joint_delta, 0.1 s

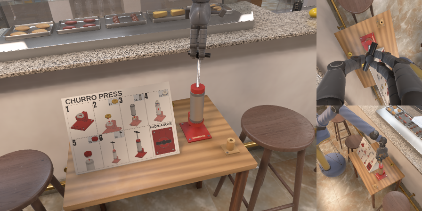R joints -22 139 -62 70 6 65 -33, 407 -1087 390, 0 1 -100, -86 52 1, 13, tips 0 -20 176, 15 20 178, -15 12 178. Torso joints 638. Base. Camera -351 -673 758, 78 -25 -57, -34 -94 -5

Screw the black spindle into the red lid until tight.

R518488535495391501663487t500511496i500491497m500492497 B500500500
